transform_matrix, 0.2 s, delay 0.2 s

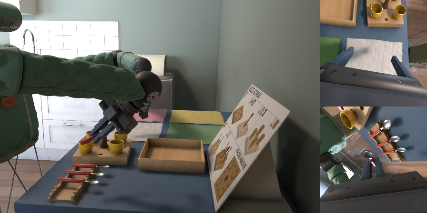R 617 -272 140, -70 -9 -71, 69 -36 -63, 11. L 592 182 119, -2 -57 -82, -100 4 0, 109. Base. Camera 975 -1058 419, -20 95 -22, 98 21 2
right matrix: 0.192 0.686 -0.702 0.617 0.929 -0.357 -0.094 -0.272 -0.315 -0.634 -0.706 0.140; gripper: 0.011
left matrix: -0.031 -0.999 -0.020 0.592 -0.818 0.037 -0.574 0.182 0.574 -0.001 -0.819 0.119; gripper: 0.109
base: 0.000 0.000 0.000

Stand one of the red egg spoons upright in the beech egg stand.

right matrix: -0.005 0.712 -0.702 0.622 0.991 -0.088 -0.097 -0.237 -0.130 -0.697 -0.706 0.148; gripper: 0.007
left matrix: -0.031 -0.999 -0.020 0.592 -0.818 0.037 -0.574 0.182 0.574 -0.002 -0.819 0.119
